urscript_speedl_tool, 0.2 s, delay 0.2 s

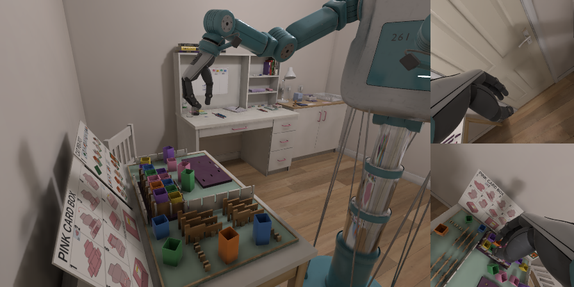R -36 135 679, 22 97 10, -90 24 -37, 14, tips 15 32 124, 24 62 125, 6 61 126. L 446 152 362, -1 100 1, -49 -1 87, 25, tips 15 -27 124, 24 -67 125, 7 -67 125. Base. Camera 564, 1 37 93, 100 -2 0

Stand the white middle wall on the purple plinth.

speedl(in_tool([0.000, 0.000, 0.000, 0.00, 0.00, 0.00]), a=5) # right
rq_move(217) # right
set_thumb([0.000, 0.000, 0.000]) # right
set_index([0.000, 0.000, 0.000]) # right
set_middle([0.000, 0.000, 0.000]) # right
speedl(in_tool([-0.001, -0.002, 0.000, 0.00, 0.00, 0.00]), a=5) # left
rq_move(187) # left
set_thumb([0.000, 0.000, 0.000]) # left
set_index([0.000, 0.000, 0.000]) # left
set_middle([0.000, 0.000, 0.000]) # left
set_base([0.060, -0.243, 0.05])
